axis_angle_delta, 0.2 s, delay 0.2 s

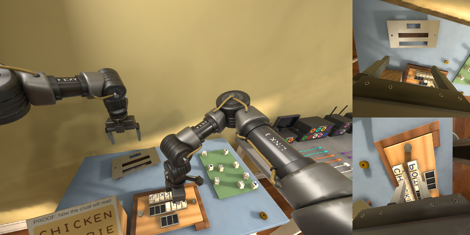R 382 -65 92, 1 0 -100, -100 4 -1, 31. L 597 141 264, 0 0 -100, 0 -100 0, 110. Base. Camera 137 -14 658, 83 -16 -54, -19 -98 0

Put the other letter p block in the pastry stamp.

right position: 3.2 -12.0 -0.9; rotation: 0.03 0.05 -1.00 7.6
left position: 0.1 -0.2 0.0; rotation: 0.96 0.26 -0.10 0.1
base: 0.0 0.0 0.0
